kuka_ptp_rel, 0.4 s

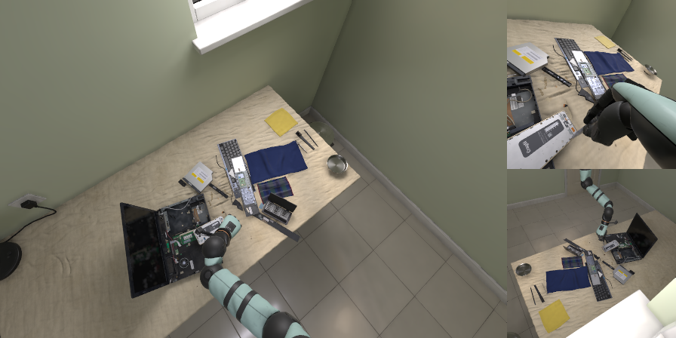R joints -22 3 73 56 -55 43, 400 4 862, 9 20 -98, 35 -92 -16, 0, tips 15 38 124, 21 53 126, 5 51 124, -12 43 55, -28 40 51. Torso joints 596. Base. Camera 246 -34 1777, 30 -22 -93, -59 -81 0

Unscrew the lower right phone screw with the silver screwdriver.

PTP_REL {A1 -0.05, A2 0.18, A3 -0.59, A4 -0.46, A5 0.22, A6 0.62}
